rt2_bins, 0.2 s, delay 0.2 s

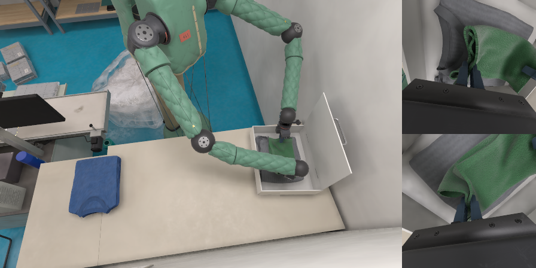R 955 -102 106, -12 27 -96, -23 93 29, 9. L 834 49 105, 23 -18 -96, 58 -76 28, 7. Base. Camera 825 -697 1313, -31 34 -89, 78 63 -3

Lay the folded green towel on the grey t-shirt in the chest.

0 131 124 117 123 123 130 243 125 131 116 134 132 128 240 128 128 128
